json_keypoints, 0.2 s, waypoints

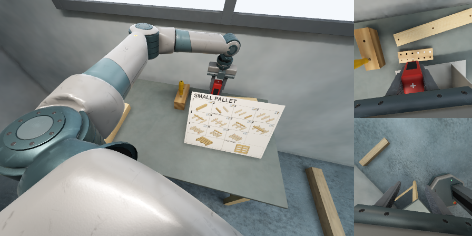R 423 -543 278, 0 0 -100, -91 40 0, 76. L 698 220 190, 0 0 -100, 40 -92 0, 42. Base. Head 37 54. Camera 112 42 728, 47 36 -81, 61 -80 0
{"right": {"points": [422.4, -543.5, 397.6, 466.9, -562.9, 277.7, 378.7, -523.9, 277.4]}, "left": {"points": [697.8, 219.5, 310.1, 709.9, 191.4, 190.0, 685.3, 248.2, 190.2]}, "base": [0.0, 0.0, 0.000], "head": [0.650, 0.939]}

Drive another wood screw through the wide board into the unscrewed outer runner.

{"right": {"points": [422.9, -543.3, 397.7, 467.4, -562.8, 277.8, 379.3, -523.8, 277.5]}, "left": {"points": [697.1, 219.8, 305.1, 707.3, 196.0, 185.1, 686.8, 243.6, 185.2]}, "base": [0.0, -0.1, 0.000]}
